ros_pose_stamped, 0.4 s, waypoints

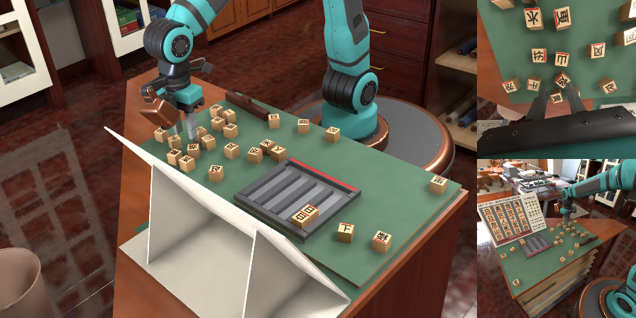R 675 129 789, 0 1 -100, -38 93 1, 36. Camera 1037 1113 1430, -37 -73 -58, -86 51 -9
pose: {position: {x: 0.6746, y: 0.1287, z: 0.7887}, orientation: {x: 0.192, y: -0.981, z: -0.004, w: 0.001}}
gripper: {position: 0.0358}

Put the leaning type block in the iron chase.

pose: {position: {x: 0.6978, y: 0.0280, z: 0.7809}, orientation: {x: 0.210, y: -0.978, z: 0.000, w: 0.002}}
